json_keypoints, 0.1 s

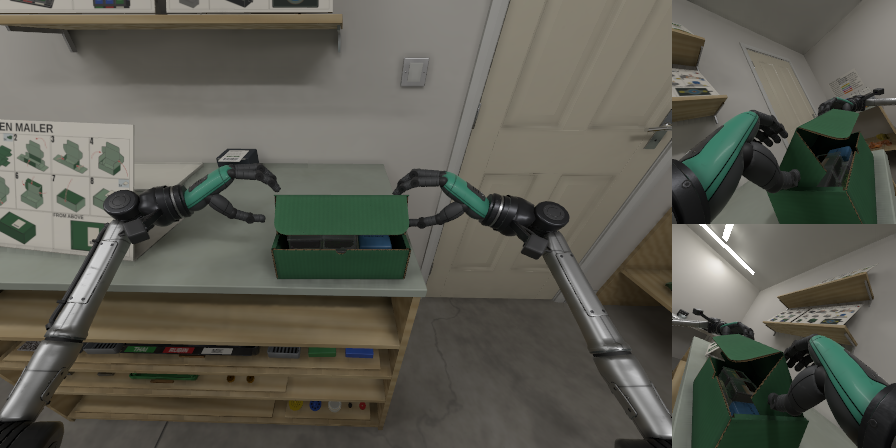R 599 -138 1008, 27 82 -50, 28 43 86, 52, tips 15 13 124, 20 81 126, 4 79 125, -12 80 122, -27 82 109. L 606 137 1014, 23 -81 -54, -33 46 -82, 53, tips 15 -13 124, 22 -81 125, 4 -81 125, -12 -81 122, -27 -83 109. Base. Head 0 24. Camera 174 0 1261, 82 0 -57, 0 -100 0
{"right": {"points": [566.9, -236.0, 1068.2, 589.0, -153.1, 976.9, 609.2, -122.0, 1038.2], "thumb": [15.1, 13.4, 124.5], "index": [20.5, 80.5, 125.5], "middle": [3.9, 79.5, 125.2], "ring": [-12.1, 79.8, 122.0], "little": [-27.2, 81.9, 109.2]}, "left": {"points": [578.9, 234.3, 1079.2, 594.0, 153.8, 984.2, 618.3, 120.4, 1044.5], "thumb": [15.1, -12.6, 124.0], "index": [21.5, -80.6, 124.8], "middle": [3.8, -80.7, 125.1], "ring": [-12.4, -81.5, 121.6], "little": [-27.4, -83.4, 109.3]}, "base": [0.0, 0.0, 0.000], "head": [0.001, 0.422]}

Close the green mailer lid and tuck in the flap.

{"right": {"points": [566.9, -235.9, 1067.8, 589.3, -152.8, 977.1, 609.0, -122.3, 1036.9], "thumb": [15.2, 13.7, 124.5], "index": [20.2, 77.1, 125.4], "middle": [3.9, 78.9, 125.2], "ring": [-12.1, 79.2, 121.9], "little": [-27.3, 82.1, 109.2]}, "left": {"points": [574.8, 242.9, 1110.3, 584.1, 171.5, 1006.6, 620.9, 134.7, 1064.4], "thumb": [15.1, -9.6, 124.0], "index": [21.5, -83.6, 124.8], "middle": [3.8, -83.7, 125.1], "ring": [-12.4, -84.5, 121.6], "little": [-27.4, -86.4, 109.3]}}
